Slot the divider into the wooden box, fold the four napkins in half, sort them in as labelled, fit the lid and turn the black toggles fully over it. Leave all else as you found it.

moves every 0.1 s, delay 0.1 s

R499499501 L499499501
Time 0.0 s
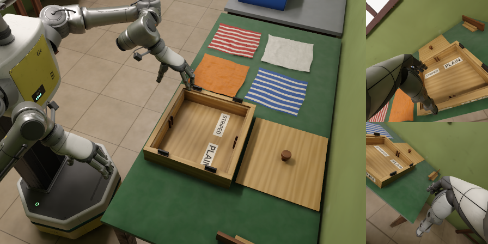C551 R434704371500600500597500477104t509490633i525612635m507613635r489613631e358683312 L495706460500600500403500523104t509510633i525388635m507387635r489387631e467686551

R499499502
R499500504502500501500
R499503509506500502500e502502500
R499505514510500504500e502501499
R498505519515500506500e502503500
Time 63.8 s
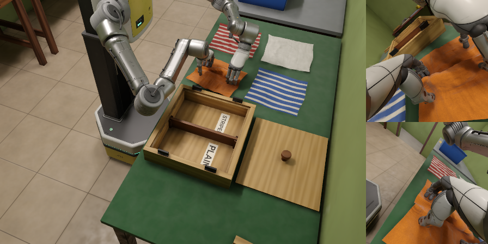C551 R530765551501600501544498590057t512512634i525586635m507585635r489586631e470724456 L566765533499600499544502590054t513485634i525414636m507415635r489414631e558721639

Rt500501500
Ri500499500
Rt501511500i500494500m500497500r500496500 Lt500500499i500501500m500501500r500501500
Rt502527496i499486498m500493499r500494500 Lt501495500i500504500m500503500r500503500
Rt504543488i498477495m500487497r500494500 Lt501485498i500508499m500504499r500506500
Rt504539486i498477494m500485497r500493500 Lt503468493i499517497m500509498r500506500
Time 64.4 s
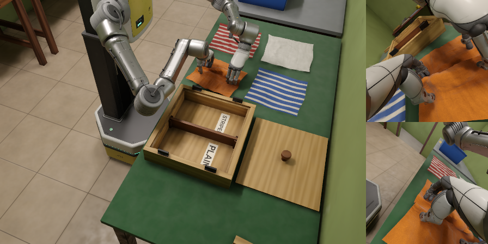C551 R530765551501600501544498590031t515530632i524575634m507580635r489581631e470724456 L566765533499600499544502590050t513483634i525417636m507417635r489416631e558721639

Rt500517494i499487497m500488498r500492500 Lt504460487i498523494m500513497r500506500
Rt497499502i500495500m500494500r500490500 Lt501477493i499515496r500507500
Rt497493504i501497500m500498501r500490500 Lt498497501i500505500m500507500r500508500
Rt497489505i501500501m500500502r500492500 Lt497509505i500500501m500502501r500508500
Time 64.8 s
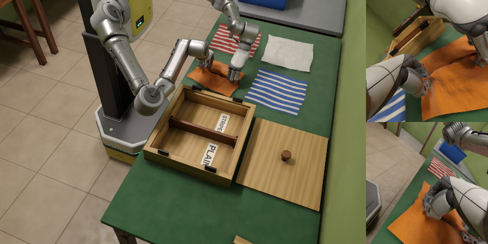C551 R530765551501600502544498590000t519549627i523563633m507566633r489571631e470724456 L566765533499600499544502590001t519449626i524434632m506429632r489425631e558721639

Rt497490505m500500502r500494500 Lt497511506i500499502m500501502r500507500
Rt498493503i500502502r500496500 Lt497509504i501498502r500506500
Rt499495501r500497500 Lt497513503i501493502m500497501r500497500
Rt499497501m500499500r500497500 Lt498514502i501491501m500494501r500491500
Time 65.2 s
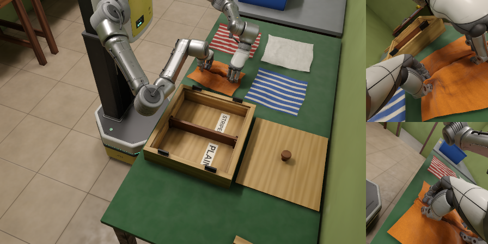C551 R530765551501600502544498590012t517538633i524565634m507566635r489563631e470724456 L566765533499600499544502590013t517461632i524433634m507431634r489433632e558721639

Lt498514501i500489501m500491501r500488500
Ri501500500 Lt498512500i500490500m500490500r500489500
Rt500499500 Lt498510500i500493500m500493500
Lt499505500
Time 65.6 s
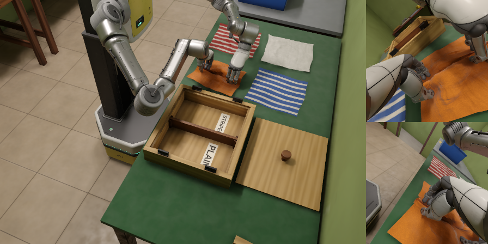C551 R530765551501600502544498590014t516535634i525565635m507566635r489561631e470724456 L566765533499600499544502590042t514478634i525420635m507420635r489419632e558721639

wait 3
Rm500499500 Lt500498500i500501500m500501500r500502500
Rt500505499i499497500m500498500 Lt501495500i500505500m500505500r500505500
Rt500508498i499496499m500497500 Lr500505500
Rt500507498i499496499 Lt501496500i500505500m500505500r500506500
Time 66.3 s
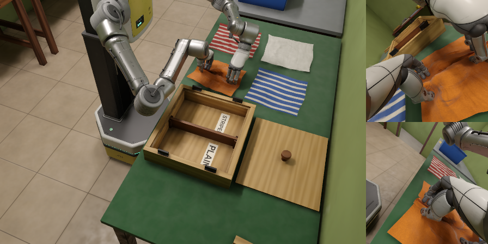C551 R530765551501600502544498590013t516535633i525564635m507565635r489560631e470724456 L566765533499600499544502590043t514479634i525420635m507420635r489419632e558721639

Rt500505499i500497499m500498499r500499500 Lt501497500i500505500m500505500r500506500
Rt499503500 Lt500497500i500505500m500505500r500506500
Rt499502500m500499500r500499500 Lt501497500i500505500m500505500r500506500
Rt499502499i500498500m500499500r500498500 Lt501497500i500505500m500505500r500506500
